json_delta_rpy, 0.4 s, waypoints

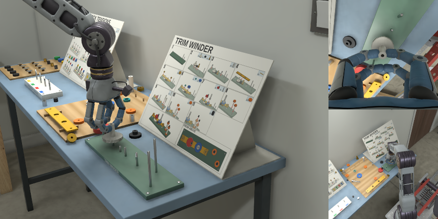R 13 -440 880, 2 1 -100, -50 87 0, 10, tips 18 -14 130, 18 12 131, -18 6 128, -18 -6 128. Base. Camera -1006 -37 1335, 81 -47 -35, -51 -86 -4

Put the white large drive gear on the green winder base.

{"arm": {"position": {"x": -0.1, "y": -0.1, "z": -21.8}, "rotation": {"roll": -0.5, "pitch": 0.6, "yaw": -0.3}, "grip": 0.00, "thumb": {"thumb_x": 0.0, "thumb_y": 5.2, "thumb_z": -3.0}, "index": {"index_x": 0.0, "index_y": -9.0, "index_z": -5.0}, "middle": {"middle_x": 0.0, "middle_y": -3.1, "middle_z": -1.9}, "ring": {"ring_x": 0.0, "ring_y": 3.0, "ring_z": -1.8}}, "base": {"forward": -0.6, "left": 0.1, "turn_left": 0.0}}
